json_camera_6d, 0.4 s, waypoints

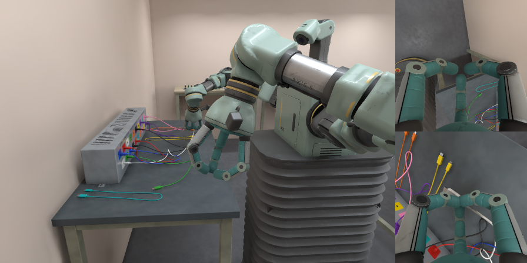R -24 -17 1341, -2 65 76, 7 76 -65, 0, tips 0 -8 132, 7 0 133, -6 0 133. L 24 81 466, -34 93 14, -86 -24 -45, 12, tips 0 14 132, 12 -7 132, -12 -7 133. Base. Camera 487, -2 -95 -30
{"right": {"position": [-0.024, -0.017, 1.341], "rotation": [0.997, -0.036, 0.063, 0.068, 0.756, -0.651], "gripper": 0.000, "thumb": [0.000, -0.008, 0.132], "index": [0.007, 0.000, 0.133], "middle": [-0.006, 0.000, 0.133]}, "left": {"position": [0.024, 0.081, 0.466], "rotation": [0.385, 0.274, -0.881, -0.860, -0.241, -0.450], "gripper": 0.012, "thumb": [0.000, 0.014, 0.132], "index": [0.012, -0.007, 0.132], "middle": [-0.012, -0.007, 0.133]}, "base": [0.000, 0.000, 0.000]}

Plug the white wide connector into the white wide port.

{"right": {"position": [-0.064, -0.027, 1.272], "rotation": [0.911, -0.141, 0.387, 0.362, 0.725, -0.586], "gripper": 0.020, "thumb": [0.000, 0.009, 0.117], "index": [-0.020, -0.011, 0.105], "middle": [0.020, -0.012, 0.105]}, "left": {"position": [0.024, 0.082, 0.466], "rotation": [0.385, 0.274, -0.881, -0.860, -0.240, -0.450], "gripper": 0.013, "thumb": [0.000, 0.014, 0.133], "index": [0.012, -0.007, 0.133], "middle": [-0.012, -0.007, 0.133]}, "base": [0.000, 0.000, 0.000]}
